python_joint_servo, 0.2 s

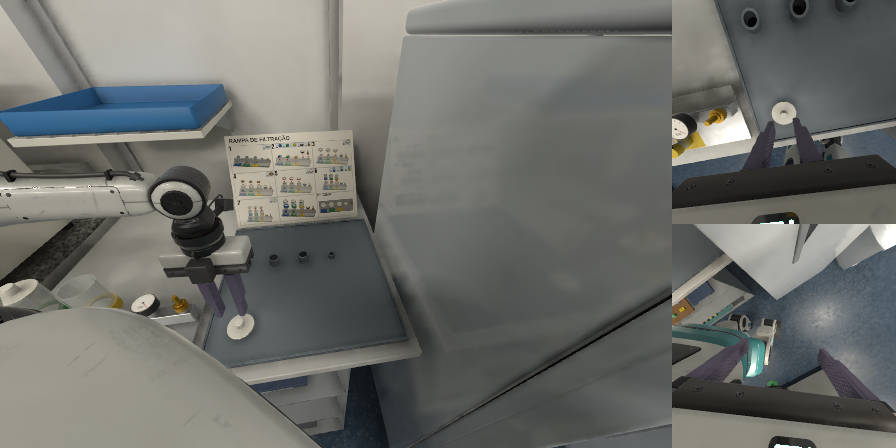R joints -9 113 71 140 153 -103 75, 161 -243 1179, 0 0 -100, 0 -100 0, 128. L joints 57 100 -63 141 96 -84 78, 235 350 948, -10 -6 -99, 59 -81 -1, 33. Torso joints 394. Base. Head 31 40. Camera 143 44 1372, 65 40 -64, 52 -85 0
right.servo_j([-0.153, 1.968, 1.233, 2.447, 2.664, -1.796, 1.313])
right.gripper.move(0.128)
left.servo_j([0.997, 1.744, -1.099, 2.453, 1.667, -1.470, 1.353])
left.gripper.move(0.033)
torso.move(0.394)
base.move(0.000, 0.000, 0.000)
head.move(0.549, 0.699)

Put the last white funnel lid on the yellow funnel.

left.servo_j([0.945, 1.736, -1.155, 2.453, 1.578, -1.388, 1.361])
